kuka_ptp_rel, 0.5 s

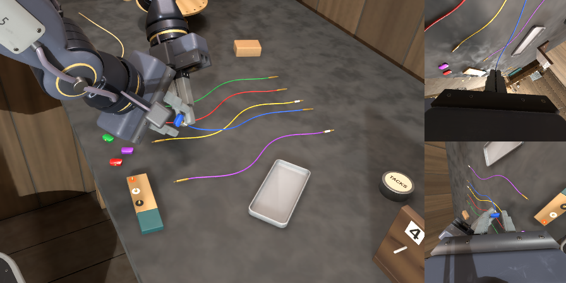R joints 3 19 -11 125 -12 -10 -112, 503 -268 101, 70 7 -71, -69 -22 -69, 29. L joints -21 79 20 45 14 59 51, 531 -258 83, -24 -72 -64, 58 -64 50, 2. Torso joints 470. Camera 221 -683 497, 49 57 -66, 79 -61 6

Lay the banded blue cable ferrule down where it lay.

R: PTP_REL {A1 3.05, A2 -0.21, A3 3.33, A4 0.04, A5 2.94, A6 0.21, A7 6.41}
R: GRIP(30.3)
L: GRIP(0.0)
